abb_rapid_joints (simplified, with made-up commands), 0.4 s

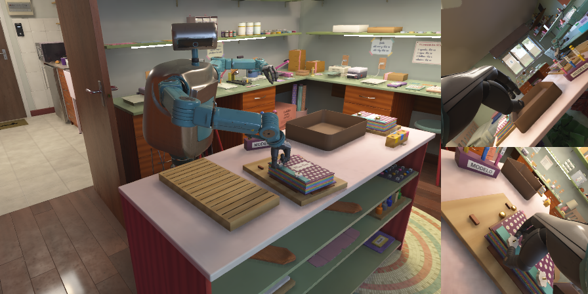R joints 102 57 -101 77 124 -56 -58, 580 -313 867, 0 0 -100, 42 91 0, 12, tips 18 27 107, 17 65 108, 6 44 67. L joints 93 110 -85 84 -7 74 90, 387 515 1038, 45 -50 -74, -49 56 -67, 14, tips 15 -32 124, 21 -61 126, 4 -61 125. Torso joints 216. Base. Camera 735 -1372 1385, -32 87 -38, 94 34 -3
T_ROB_R: MoveAbsJ [102.4,57.3,-100.6,77.0,123.9,-56.3,-58.0], v10, fine, tool0;
T_ROB_R: g_MoveTo 12.3;
T_ROB_R: Set_thumb [17.5,27.4,106.6];
T_ROB_R: Set_index [17.5,65.0,107.8];
T_ROB_R: Set_middle [6.3,44.3,67.3];
T_ROB_L: MoveAbsJ [93.0,109.7,-85.0,84.1,-7.1,73.7,89.7], v10, fine, tool0;
T_ROB_L: g_MoveTo 14.0;
T_ROB_L: Set_thumb [15.1,-32.4,124.1];
T_ROB_L: Set_index [21.2,-61.4,125.7];
T_ROB_L: Set_middle [4.0,-61.3,124.8];
Set_torso [216.0];
Set_base [0.0,0.0,0.0];

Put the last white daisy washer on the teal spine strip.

T_ROB_R: g_MoveTo 13.8;
T_ROB_R: Set_thumb [17.5,25.9,106.6];
T_ROB_R: Set_index [17.4,66.9,108.0];
T_ROB_R: Set_middle [6.3,44.3,66.9];
T_ROB_L: g_MoveTo 13.9;
T_ROB_L: Set_thumb [14.9,-31.7,124.1];
T_ROB_L: Set_index [20.9,-62.1,125.2];
